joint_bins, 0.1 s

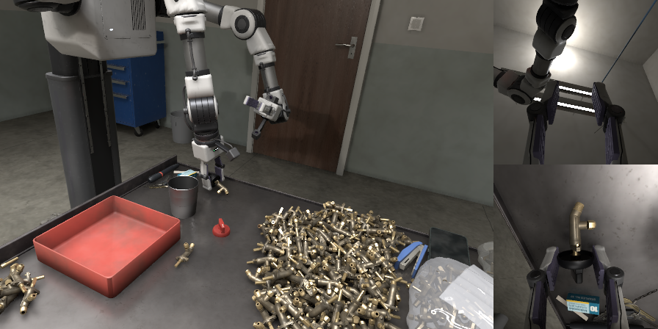R joints 104 -10 92 66 -14 138, 543 -135 32, 5 20 -98, -23 -95 -20, 39. L joints 86 -3 65 -80 107 35, 588 17 228, 0 -94 34, 98 -7 -21, 40. Torso joints 680. Camera 954 -837 459, -37 83 -42, 90 43 7

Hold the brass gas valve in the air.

138 127 135 124 126 124 79 128 128 128 128 128 128 106 128
